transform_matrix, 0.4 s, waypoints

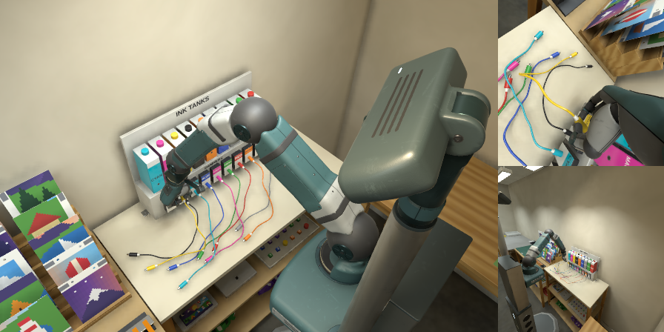R 606 73 139, 10 -54 -83, 34 81 -48, 2, tips 18 33 107, 19 54 108, 6 45 63. Base. Camera -110 531 1197, 46 -50 -74, -73 -68 1
matrix: -0.935 0.339 0.103 0.606 0.232 0.807 -0.543 0.073 -0.267 -0.484 -0.833 0.139; gripper: 0.002; thumb: 0.018 0.033 0.107; index: 0.019 0.054 0.108; middle: 0.006 0.045 0.063
base: 0.000 0.000 0.000

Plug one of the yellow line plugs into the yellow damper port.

matrix: -0.978 0.128 0.163 0.601 0.012 0.822 -0.570 0.073 -0.207 -0.556 -0.805 0.082; gripper: 0.000; thumb: 0.018 0.043 0.103; index: 0.023 0.039 0.095
base: 0.001 0.000 -0.001
